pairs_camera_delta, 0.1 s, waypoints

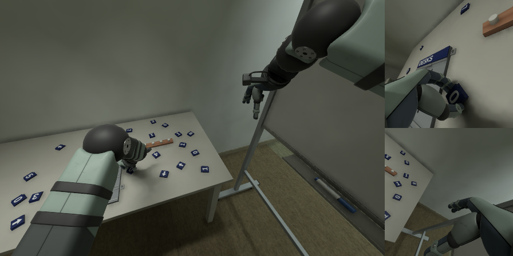R 190 -66 442, 0 78 62, 3 -62 78, 81, tips 13 -11 103, 20 89 104, 5 90 105, -9 34 55. L -331 220 732, 0 79 62, 91 26 -33, 32, tips 13 -16 104, 20 -61 105, 6 -61 105, -8 -34 49. Base. Camera 643, 0 -78 -62

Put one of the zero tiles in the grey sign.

R: position x=+0 y=+0 z=-1 rotation rx=+0.1 ry=+0.0 rz=+0.0 thumb thumb_x=+0 thumb_y=+0 thumb_z=+0 index index_x=+0 index_y=+0 index_z=+0 middle middle_x=+0 middle_y=+0 middle_z=+0 ring ring_x=+0 ring_y=+0 ring_z=+0 | L: position x=-1 y=-5 z=-6 rotation rx=+0.1 ry=-0.7 rz=-0.2 grip=-14 thumb thumb_x=+1 thumb_y=-14 thumb_z=-3 index index_x=-1 index_y=+8 index_z=-2 middle middle_x=+0 middle_y=+8 middle_z=-2 ring ring_x=+0 ring_y=-1 ring_z=-1
